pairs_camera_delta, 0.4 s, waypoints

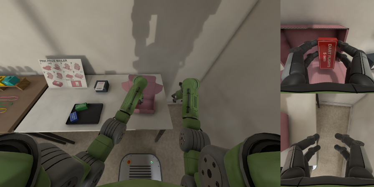R 319 47 784, 8 39 92, 99 -13 -3, 40, tips 18 -28 146, 18 28 147, -18 28 147, -18 -28 146. L -43 65 791, -16 54 83, -98 -16 -9, 45, tips 18 30 146, 18 -30 146, -18 -30 146, -18 30 146. Base. Head 0 52. Camera 787, 0 -61 -79

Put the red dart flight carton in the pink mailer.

R: position x=+0 y=+0 z=+0 rotation rx=+0.0 ry=+0.1 rz=+0.0 grip=-1 thumb thumb_x=+0 thumb_y=+0 thumb_z=+0 index index_x=+0 index_y=+0 index_z=+0 middle middle_x=+0 middle_y=+0 middle_z=+0 ring ring_x=+0 ring_y=+0 ring_z=+0 | L: position x=-7 y=+39 z=+68 rotation rx=-0.1 ry=-0.1 rz=+0.0 grip=-15 thumb thumb_x=+0 thumb_y=-9 thumb_z=-2 index index_x=+0 index_y=+13 index_z=-3 middle middle_x=+0 middle_y=+13 middle_z=-3 ring ring_x=+0 ring_y=-13 ring_z=-3 | base forward=+0 left=+0 turn_left=+0.0
